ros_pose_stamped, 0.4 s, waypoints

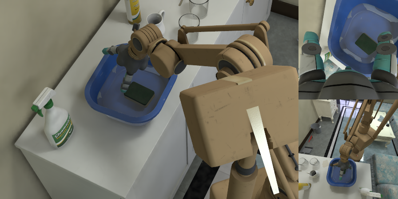R 622 301 197, 34 30 -89, -66 -59 -46, 133, tips 0 -80 120, 69 40 120, -70 40 120. Camera -374 420 1509, 54 -10 -84, -29 -95 -8
pose: {position: {x: 0.6217, y: 0.3010, z: 0.1971}, orientation: {x: -0.887, y: 0.398, z: -0.097, w: 0.215}}
gripper: {position: 0.1328}
thumb: {thumb_x: 0.0000, thumb_y: -0.0805, thumb_z: 0.1197}
index: {index_x: 0.0693, index_y: 0.0400, index_z: 0.1197}
middle: {middle_x: -0.0695, middle_y: 0.0402, middle_z: 0.1197}

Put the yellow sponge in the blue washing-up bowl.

pose: {position: {x: 0.6171, y: 0.2965, z: 0.2616}, orientation: {x: -0.886, y: 0.398, z: -0.097, w: 0.216}}
thumb: {thumb_x: 0.0000, thumb_y: -0.0807, thumb_z: 0.1201}
index: {index_x: 0.0694, index_y: 0.0402, index_z: 0.1196}
middle: {middle_x: -0.0691, middle_y: 0.0400, middle_z: 0.1196}
